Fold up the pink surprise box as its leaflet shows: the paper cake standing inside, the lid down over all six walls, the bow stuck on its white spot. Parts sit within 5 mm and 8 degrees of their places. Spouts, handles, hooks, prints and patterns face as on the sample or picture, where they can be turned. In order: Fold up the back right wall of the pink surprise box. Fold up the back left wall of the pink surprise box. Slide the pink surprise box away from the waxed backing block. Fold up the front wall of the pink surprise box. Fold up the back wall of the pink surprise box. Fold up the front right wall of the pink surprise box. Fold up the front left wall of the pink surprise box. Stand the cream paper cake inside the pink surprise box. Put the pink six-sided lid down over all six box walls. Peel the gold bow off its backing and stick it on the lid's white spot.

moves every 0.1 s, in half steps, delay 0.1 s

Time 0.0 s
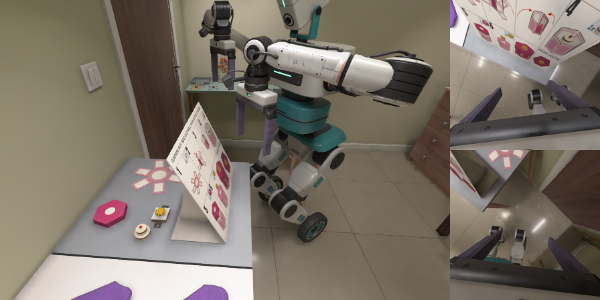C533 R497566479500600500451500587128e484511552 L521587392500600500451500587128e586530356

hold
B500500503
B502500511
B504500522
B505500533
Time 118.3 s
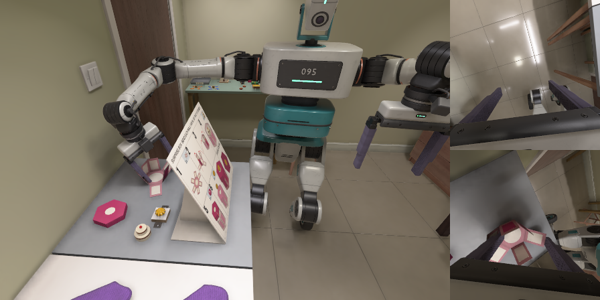C533 R440621404525594525565465567110e441546458 L604587358500600500402500522128e674529383

R498518502507498494497
R499518504505498495497
R501520504504500497497
R501520504502500498497
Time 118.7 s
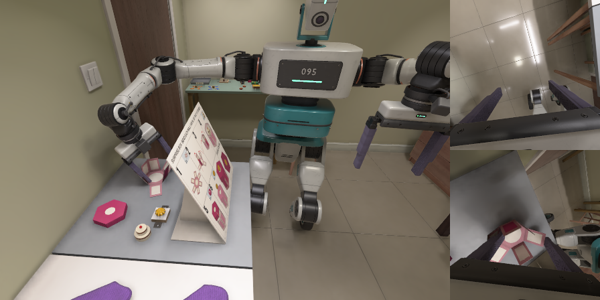C533 R440621404527592527564462567107e442546456 L604587358500600500402500522128e674529383

hold
R501520504502500498497
R499520504504500499513
hold
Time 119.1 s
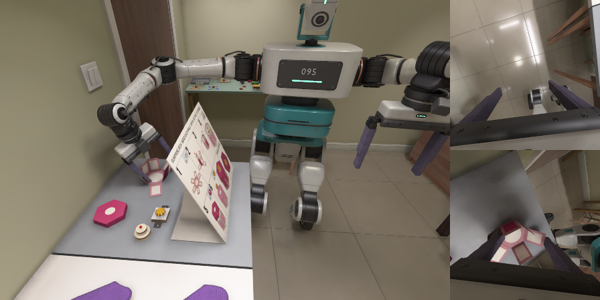C533 R440621404527592527564462567107e442546456 L604587358500600500402500522128e674529383

R499516504
R504514507
R504516509495500505500
R502520508486500513500
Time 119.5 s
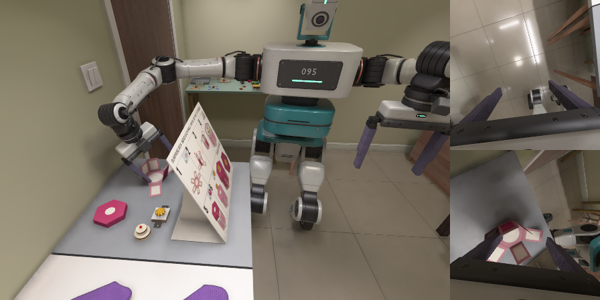C533 R441621404526593527564463567118e441545459 L605587358500600500402500522128e674529383

R502520508479500519497
R502514508478500521500
R501514506478500523500
R497518496476500523500
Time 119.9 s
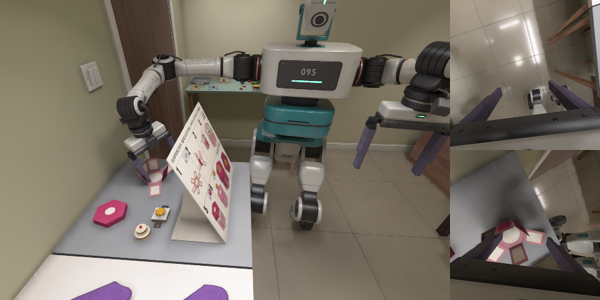C533 R441624406511599511568484571116e440546474 L604587358500600500402500522128e674529383

R496520493479500519500
R499516496
R500514500498500500497
R500518500
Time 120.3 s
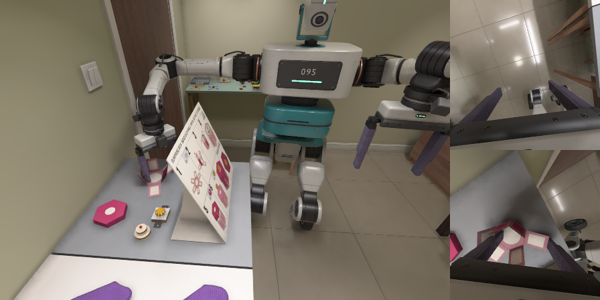C533 R441627405500600500569501572113e440547479 L604587358500600500402500522128e674529383

R500522502502500498497
hold
R498520502505500495500
R498516500510500490500
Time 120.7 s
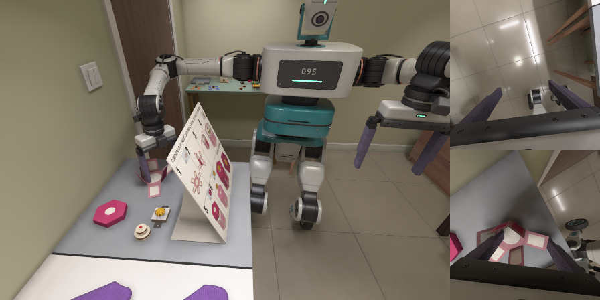C533 R441627405500600499569501572113e440547479 L604587358500600500402500522128e674529383

R496512501516500487497
R496510501517500484497
R496510501515500485497
R498512500514500487497
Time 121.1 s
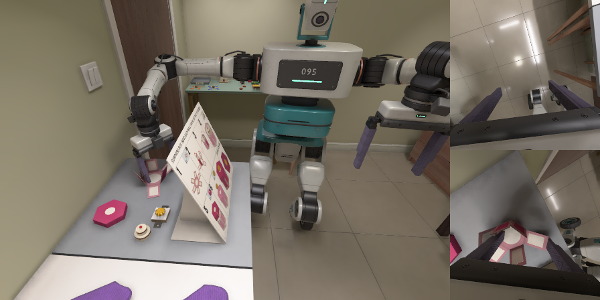C533 R440625404507600506569491572110e440546473 L604587358500600500402500522128e674529383

R498512500514500489500
R498512500514500489497
R496512501512500487497
R498514500512500489497
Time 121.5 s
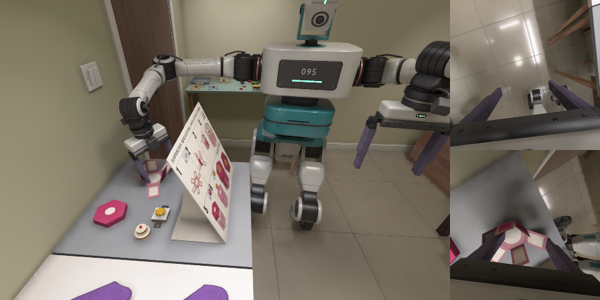C533 R440624403513598513568481571106e440546467 L604587358500600500402500522128e674529383

R498514500511500492497
R498514500511500492497
R498516500510500490500
R496516501509500492497
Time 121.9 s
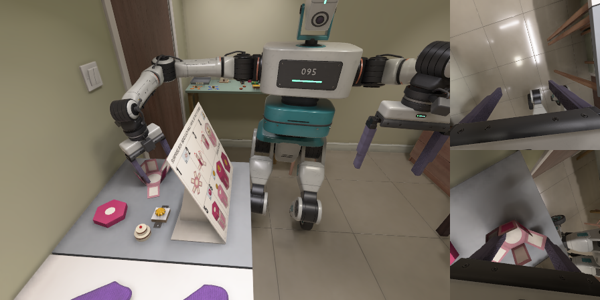C533 R439623403518597519567474569101e441546462 L604587358500600500402500522128e674529383

R496516501509500492497
R496516501509498492497
R496518501509498492497
R498518500507500494497
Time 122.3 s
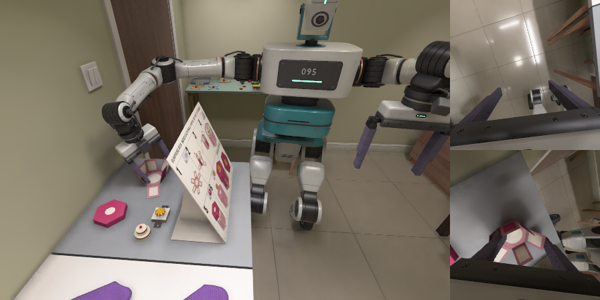C533 R438622402523595523566468568095e441546458 L604587358500600500402500522128e674529383

R498518500507500494497
R498516500509500492497
R498516502509498492497
R498516502507498492497
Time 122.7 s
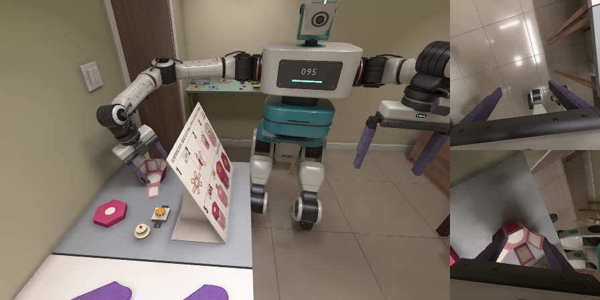C533 R437622401525593525565464567086e442546454 L604587358500600500402500522128e674529383

R501516504507500492497
R501518504507500494497
R501518504505500495497
hold
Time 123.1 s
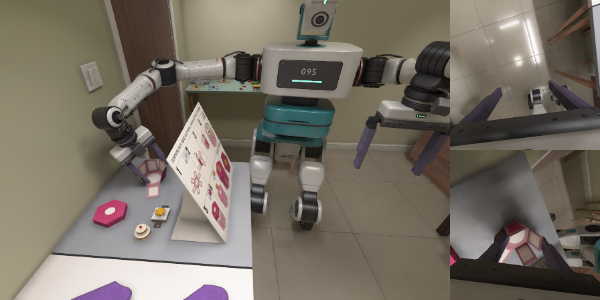C533 R437622400526593527564463567079e443547452 L604587358500600500402500522128e674529383

R504516507
hold
hold
R498516502504500497490
R493516497502500500490
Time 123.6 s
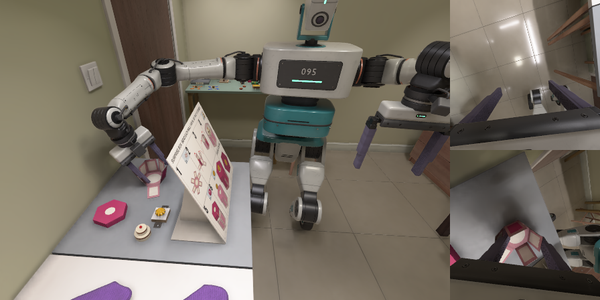C533 R437623400526593526565463567070e443547452 L604587358500600500402500522128e674529383

R493516495500500500492
R491516494500500500484
R491518494
R490518492500500500490
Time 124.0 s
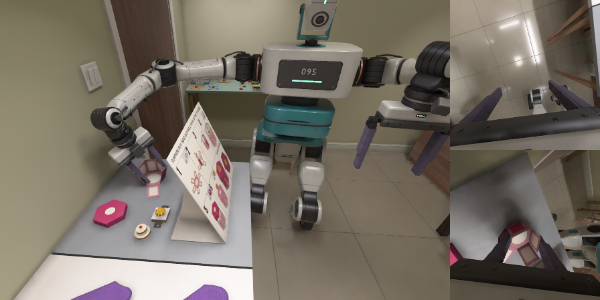C533 R435623399526593525565464567067e443547451 L604587358500600500402500522128e674529383

R493520495498498502490
R495518497497498505485e497496505
R493520495492500510500e496496519
R493522495486500513483e491494537
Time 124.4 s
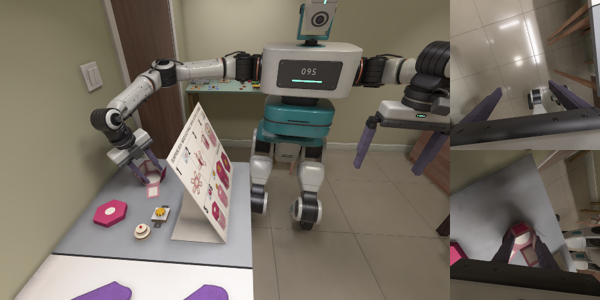C533 R434624398522595523566468568055e443546453 L604587358500600500402500522128e674529383

R496528501486500513500
R501520506488500513500
R499510504485500515508
R496504501479500519500
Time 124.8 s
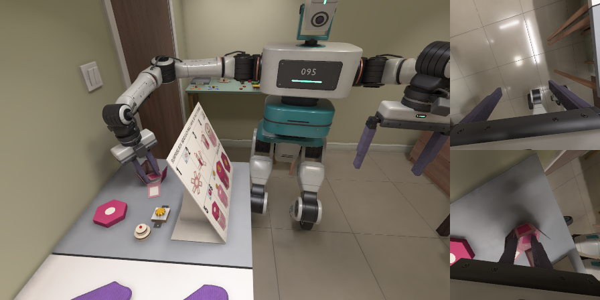C533 R433626396510599511569485571033e441545463 L604587358500600500402500522128e674529383

R496504499479500519500
R500504498484500513500
R500508500491500506500
R500508500
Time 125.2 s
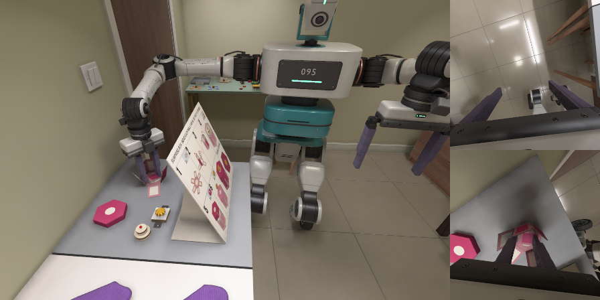C533 R432626396498600498569503572041e440546472 L604587358500600500402500522128e674529383

R500508500500500500500
hold
hold
hold
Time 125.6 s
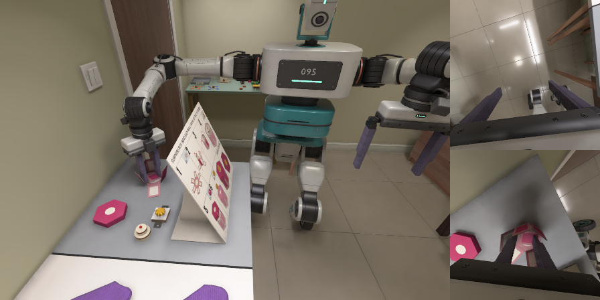C533 R432626396498600497570504572041e440546472 L604587358500600500402500522128e674529383

hold
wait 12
R500508500502500498500
R500510502511500492500
R500510502519500484500
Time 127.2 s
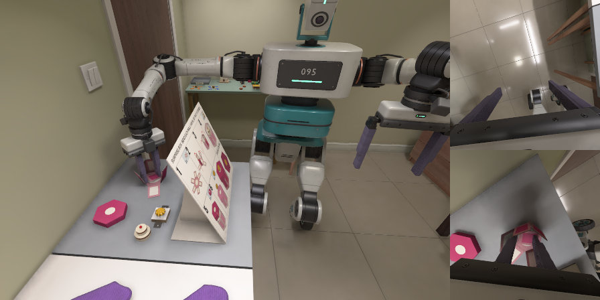C533 R432626396500600500570499572041e440546470 L604587358500600500402500522128e674529383

R500510502522500479500
R500508500520500479513
R503508505514500487500
R508510511507498494529
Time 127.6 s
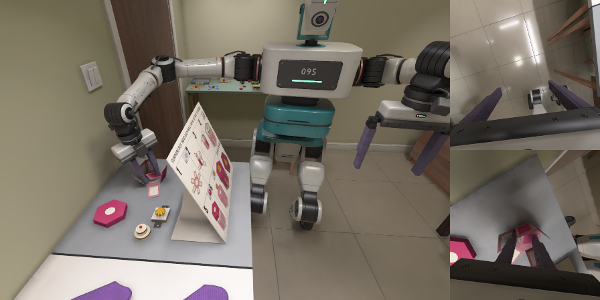C533 R433625396513598513568481571053e441545459 L604587358500600500402500522128e674529383

R509514514500500500500
R512516516495500505516
R515516521492500510500
R512516518490500510500
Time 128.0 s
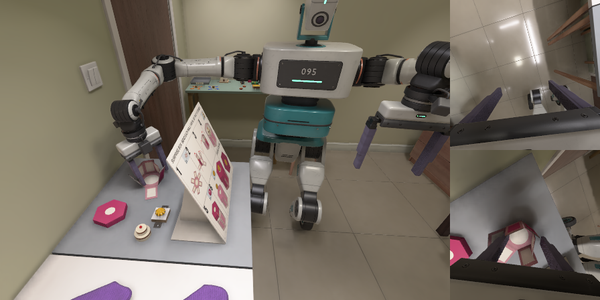C533 R435626398507600507569490572086e440546467 L604587358500600500402500522128e674529383

R514496519493500506500
R514474518496500503500
R510448508496500503500
R508434507496500503500
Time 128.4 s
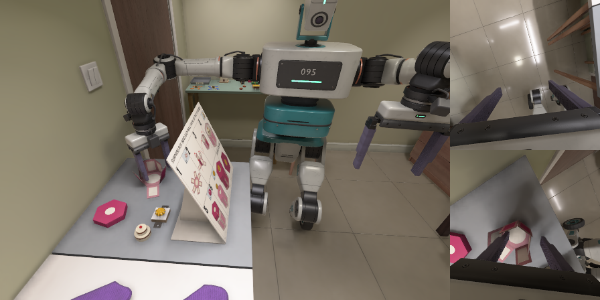C533 R437620402502600501569498572085e440546476 L604587358500600500402500522128e674529383

R506436507498500502500
R505446503498498502540
R503468495500490500540
R500490490500480500540
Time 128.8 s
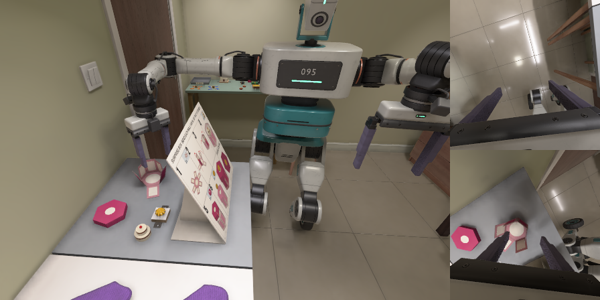C533 R438609402500600500567500574085e440545477 L604587358500600500402500522128e674529383

R498500482500472500540
R497500478500466500540
R499500476500462500522
R497500476500462500500
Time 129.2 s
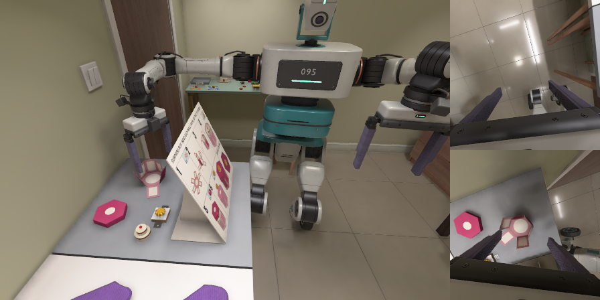C533 R438609398500600500547500588128e440544473 L604587358500600500402500522128e674529383

R497500476500460500500
R497500478500462500500e503488475
R499500478500462500500
R499498476500462500500
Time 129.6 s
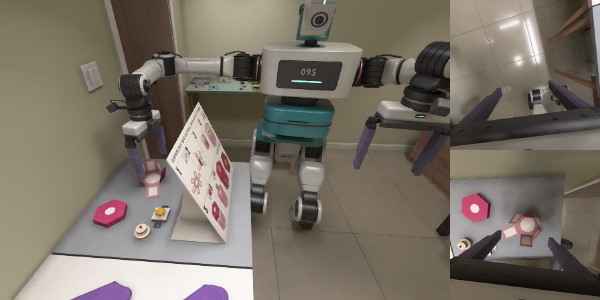C533 R437609393500600500519500598128e440542468 L604587358500600500402500522128e674529383

R497500476500462500500
R497500476500462500500
R497500478498462500500
R499500478498464500500
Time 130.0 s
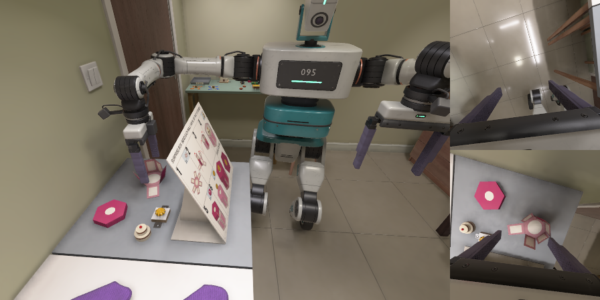C533 R437609387501600500490500599128e441542463 L604587358500600500402500522128e674529383

R498500482500470500500
R499498486500478502500
hold
R500500498500496500500
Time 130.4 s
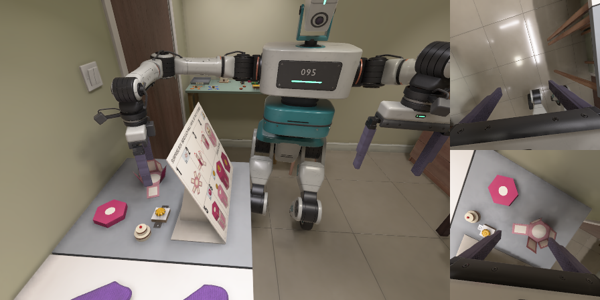C533 R437608384500600500473500596128e441541460 L604587358500600500402500522128e674529383

hold
hold
hold
R498516502500500500497
R496534503
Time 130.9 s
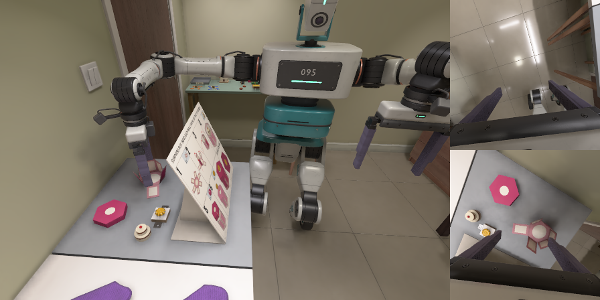C533 R437609384500600500473500596128e441542460 L604587358500600500402500522128e674529383

R496556503
R496566503498498500497
R497558505
R497542505
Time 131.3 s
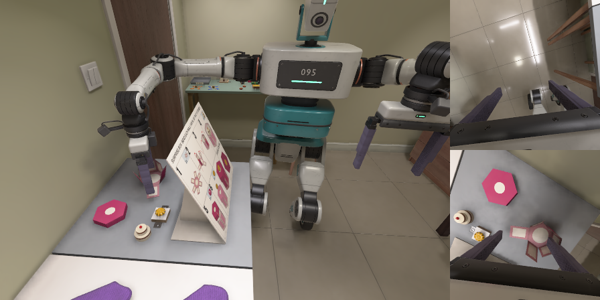C533 R436621385500600500472500596123e441545460 L604587358500600500402500522128e674529383

R496526509
R495514513
R498510511502500502500
R498512502
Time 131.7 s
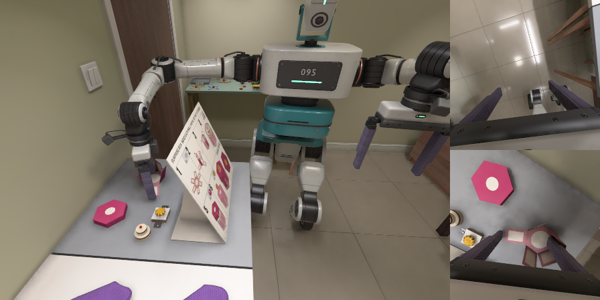C533 R435626387500600500472500596123e441546461 L604587358500600500402500522128e674529383

R500512498
R500512500500500500497
R500514500
hold
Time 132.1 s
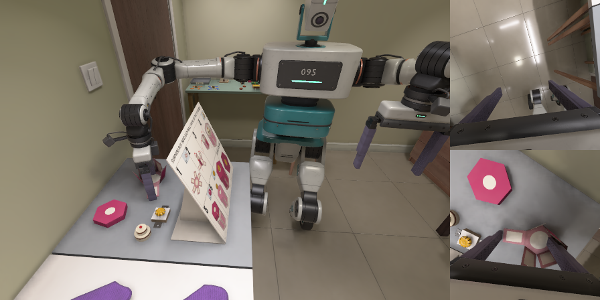C533 R435627387499600501472499596123e441546460 L604587358500600500402500522128e674529383

R500516500
R500518500500500500497
hold
hold
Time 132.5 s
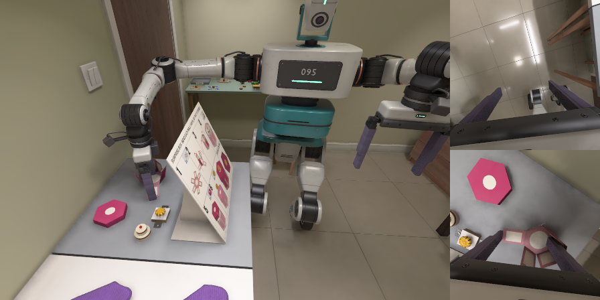C533 R435627387499600501472499596119e441546460 L604587358500600500402500522128e674529383

R498518502500500498497
hold
hold
R498518502498500500500
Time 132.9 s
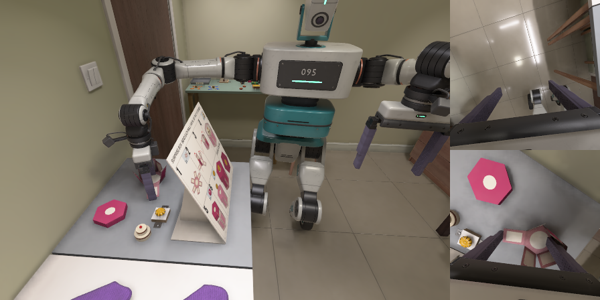C533 R435627387500600501472499596118e441546460 L604587358500600500402500522128e674529383

hold
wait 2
R500516500498500498500
R500514500496500499500
R500514500493500497500
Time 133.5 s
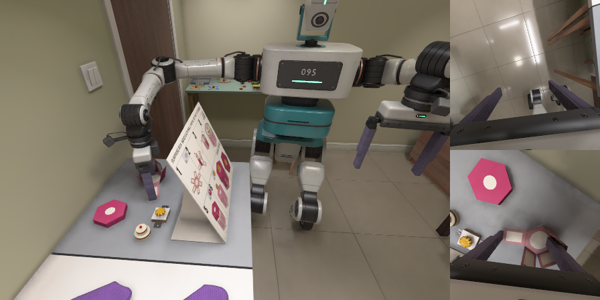C533 R435627387499600500472499596118e441546460 L604587358500600500402500522128e674529383

R500512500
R500512500489500496500
R500510500487500495500
R498510502482500494500
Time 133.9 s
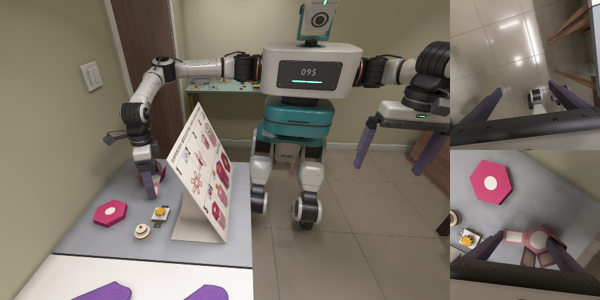C533 R435626387501600496472504596118e440547463 L604587358500600500402500522128e674529383

R498512502480500494500
R498514502
hold
hold
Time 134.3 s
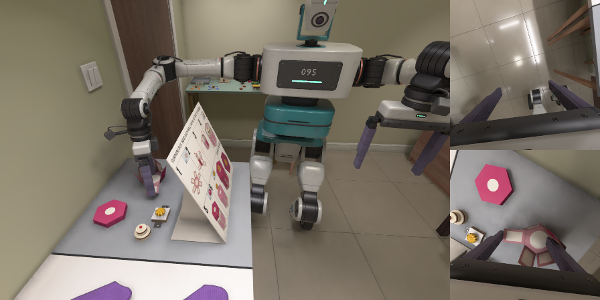C533 R435625387502599490472511595117e440547468 L604587358500600500402500522128e674529383

R498516502489500496497
R498512502482500494500
R499510504482500494500
R499512504483500495497
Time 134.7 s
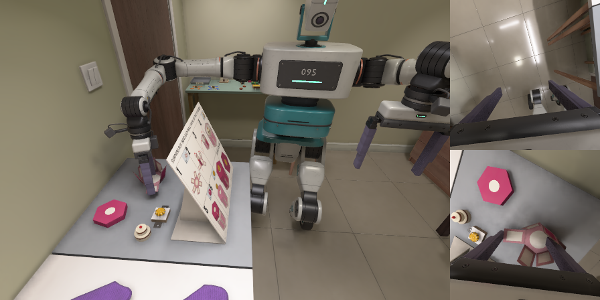C533 R435624388504598483472518594116e440547473 L604587358500600500402500522128e674529383

R499512504485500495497
R499514504485500495497
R499514504487500495497
R499514504487500495497
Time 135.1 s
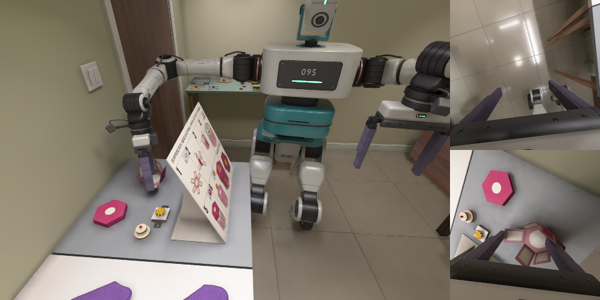C533 R435623388507596474473527592113e440548479 L604587358500600500402500522128e674529383

R499516504487500495497
R499516504489500496497
R499516504489500496497
R499516504489500496497
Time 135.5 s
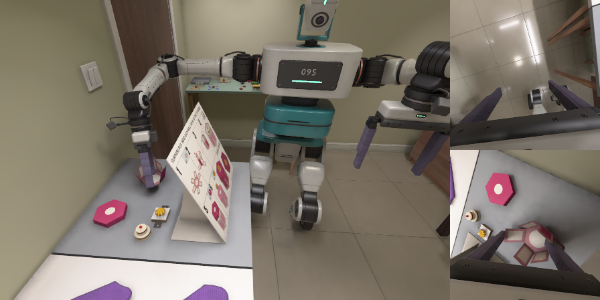C533 R435622389509594468473534590109e440548484 L604587358500600500402500522128e674529383

R499516504489500496497
R499518504491500496497
R498520502493500497497
R498520502498500498497
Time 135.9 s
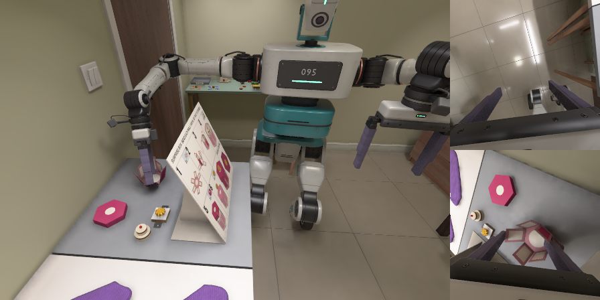C533 R435621390510592462474539588106e441548488 L604587358500600500402500522128e674529383

R500522500498500498497
R500522500498500498497
hold
R500522500500500500514
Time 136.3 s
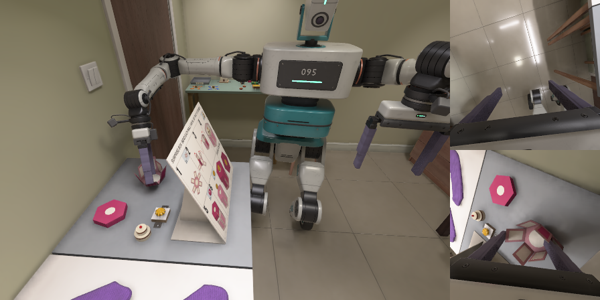C533 R435621390511592462474540588105e441548488 L604587358500600500402500522128e674529383

hold
R502520498500500498500
R503516493
R502520498504500499500
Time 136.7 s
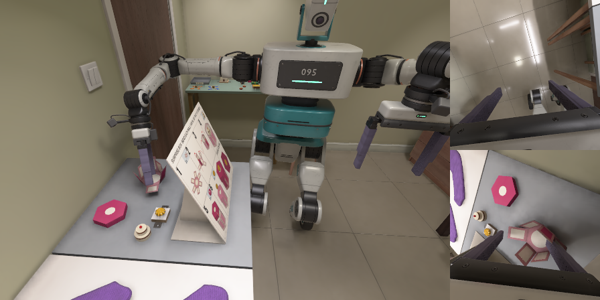C533 R435620388511592462474539588118e441548487 L604587358500600500402500522128e674529383

R501520496513500503500
R503522493524500507497
R503518493530500508500
R501514496530500508500e498486425 Le500498500
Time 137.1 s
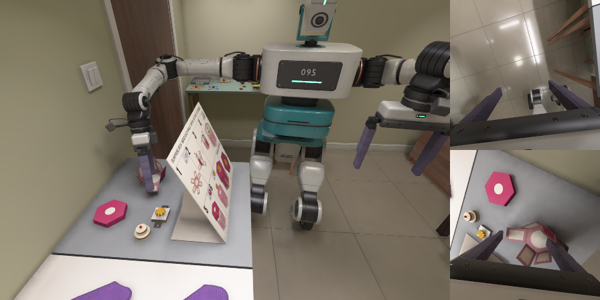C533 R435623387506598480473521594119e440548475 L604587358500600500402500522128e674529383

R498516502531500510500
R498518509531500510500
R499520506520500506500
R498516502507500503497
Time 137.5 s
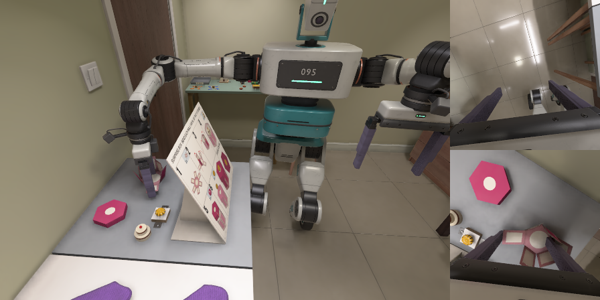C533 R435627388500600499472501596115e441546462 L604587358500600500402500522128e674529383

R498516502
R498522502500500500497
R498524502
R498522502498500498500
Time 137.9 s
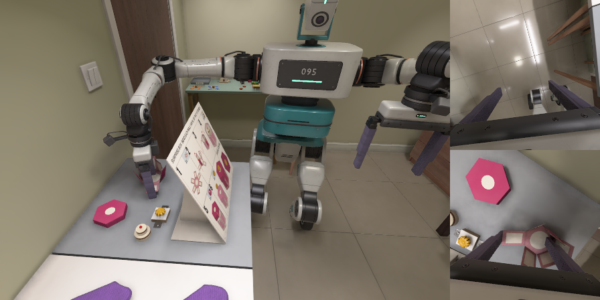C533 R435627388499600501472499596112e441546461 L604587358500600500402500522128e674529383

R499518504489500496500
R499512504482500494500
R497512507480500494497
R497512507480500494497
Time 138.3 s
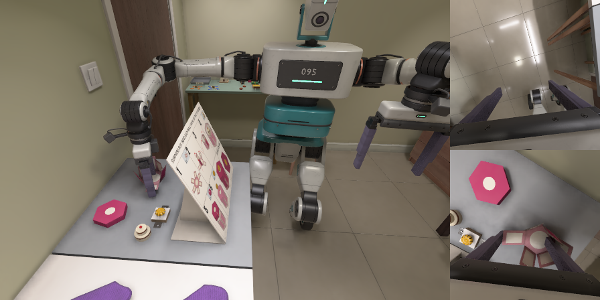C533 R435626388502600492472508596110e440546467 L604587358500600500402500522128e674529383

R497512507482500494497
R497512507485500495497
R498514509487500495497
R498514509487500495497
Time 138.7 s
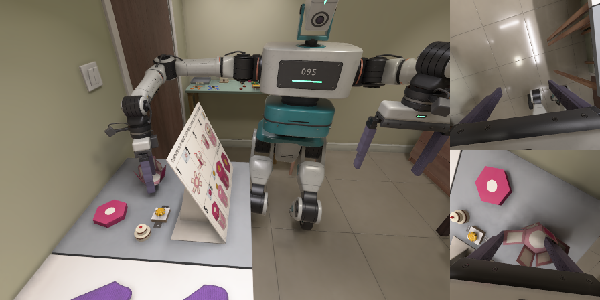C533 R435624389504598482472518594106e440547475 L604587358500600500402500522128e674529383

R498516509489500496497
R498516509489500496497
R498516509489500496500
R498518509491500496497
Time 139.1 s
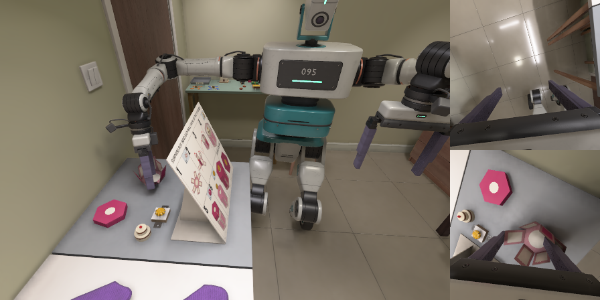C533 R435623390506597475473526593102e440547480 L604587358500600500402500522128e674529383

R498518509491500496497
R496518509491500496497
R496520509493500497497
R498520509493500497497
